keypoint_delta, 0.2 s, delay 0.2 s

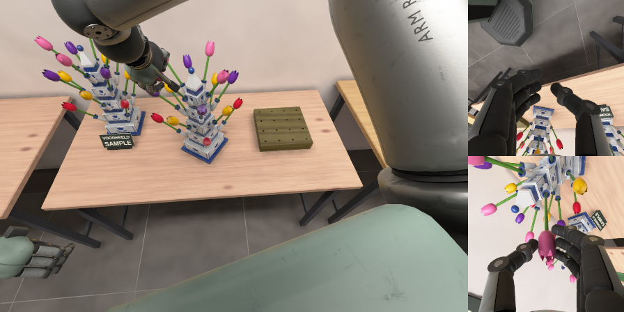R -211 338 506, -10 73 67, -58 51 -64, 25, tips 0 -21 145, 23 17 146, 0 22 147, -23 18 146. L -438 557 89, 20 96 17, -89 11 45, 14, tips 0 16 145, 23 -15 146, 0 -15 147, -23 -15 147. Base. Head -19 55. Camera 832, 0 82 57, 100 0 0

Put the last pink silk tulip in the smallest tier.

R502512505492507490509492509t500504499i500501500m500493498r500500500 L499500499496501503504500499t500500500i500500500m500499500r500500500 B500500500
